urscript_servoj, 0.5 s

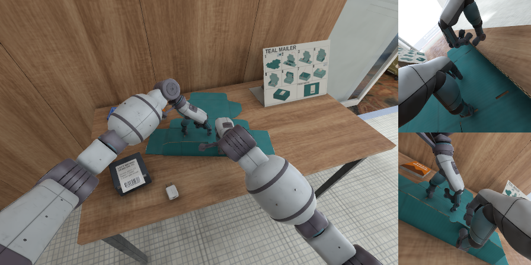R joints 42 25 -38 118 -2 -78 44, 684 -65 867, 26 1 -97, 97 2 26, 4, tips 24 23 134, 29 40 104, 8 55 92. L joints 67 22 -43 75 76 -79 -61, 762 37 820, 2 -2 -100, 3 100 -2, 59, tips 19 -5 153, 19 -115 154, 8 -55 91. Torso joints 486. Base. Head 2 48. Camera 187 4 1450, 68 3 -74, 4 -100 0
servoj([0.7404, 0.4307, -0.6615, 2.0644, -0.0278, -1.3687, 0.7632]) # right
rq_move(246) # right
set_thumb([0.024, 0.023, 0.134]) # right
set_index([0.029, 0.040, 0.104]) # right
set_middle([0.008, 0.055, 0.092]) # right
servoj([1.1779, 0.3826, -0.7562, 1.3160, 1.3218, -1.3803, -1.0635]) # left
rq_move(129) # left
set_thumb([0.019, -0.005, 0.153]) # left
set_index([0.019, -0.115, 0.154]) # left
set_middle([0.008, -0.055, 0.091]) # left
set_torso([0.486])
set_base([0.000, 0.000, 0.0000])
set_head([0.0409, 0.8314])

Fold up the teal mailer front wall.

servoj([0.8099, 0.3883, -0.6466, 1.9132, 0.0552, -1.3451, 0.7168]) # right
rq_move(248) # right
servoj([1.1855, 0.3714, -0.7882, 1.2913, 1.2912, -1.3936, -1.0623]) # left
rq_move(128) # left
set_thumb([0.022, -0.003, 0.153]) # left
set_index([0.022, -0.112, 0.155]) # left
set_middle([0.008, -0.055, 0.090]) # left
set_torso([0.485])
